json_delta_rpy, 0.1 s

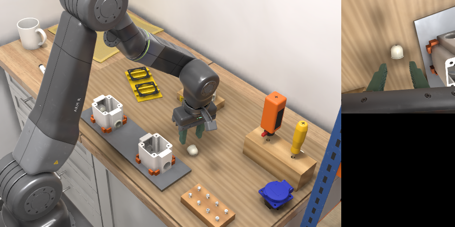R 525 -33 70, 3 13 -99, -97 23 0, 42. Base. Camera -132 -690 991, 49 56 -67, 75 -66 1

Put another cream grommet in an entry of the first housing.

{"arm": {"position": {"x": -0.1, "y": 0.0, "z": -0.9}}}
